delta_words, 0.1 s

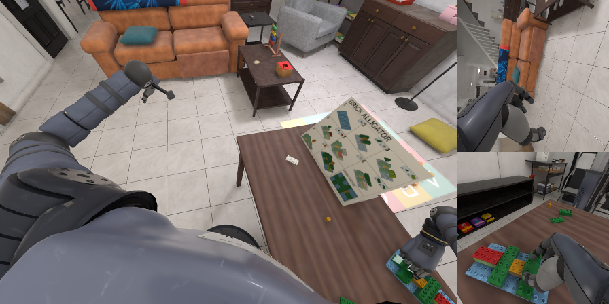R 670 680 -69, 25 86 -45, -85 -2 -52, 15, tips 15 26 124, 15 67 125, 7 45 63, -10 43 56, -22 42 51. L -350 429 567, -57 82 11, -19 0 -98, 34, tips 15 -13 124, 15 -80 125, 6 -44 74, -10 -40 66, -21 -39 59. Base. Camera 731, 0 84 54, 100 0 0

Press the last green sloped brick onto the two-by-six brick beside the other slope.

R left 1 down 2 near 1 close 15t501515497i502487497m500500500r500499500l500500500 Lt500500500i500500500m500500500r500500500l499500500 B500500500
